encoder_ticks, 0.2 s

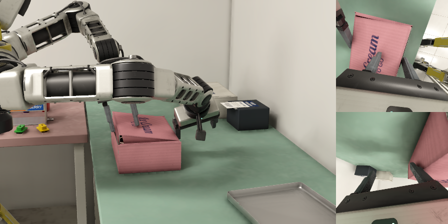R joints 98 35 -112 81 -48 34 -66, 571 -56 83, 26 68 -68, -96 12 -25, 95. L joints 111 21 -106 115 95 -59 -5, 373 -25 106, 16 -28 -95, -98 11 -19, 57. Torso joints 340. Base. Camera 31 -1383 519, 31 91 -26, 95 -33 0
3163,2443,776,2974,1503,2441,1300,95,3316,2290,845,3357,3132,1377,1991,57,340,0,0,2048

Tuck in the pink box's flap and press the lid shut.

3162,2444,775,2976,1502,2440,1298,96,3273,2280,864,3276,3246,1334,1898,57,340,0,0,2048
